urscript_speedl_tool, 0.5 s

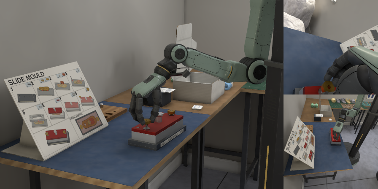R 17 441 1420, -2 100 -1, -90 -2 -43, 22, tips 20 35 149, 31 76 151, 8 75 149, -14 52 67. Base. Camera 545, 0 24 97, 100 0 0

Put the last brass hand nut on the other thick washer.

speedl(in_tool([-0.002, -0.001, 0.024, 0.00, 0.00, 0.00]), a=5)
rq_move(240)
set_thumb([0.000, 0.000, 0.000])
set_index([0.000, 0.000, 0.000])
set_middle([0.000, 0.000, 0.000])
set_ring([0.000, 0.000, 0.000])
set_base([0.000, 0.000, 0.000])
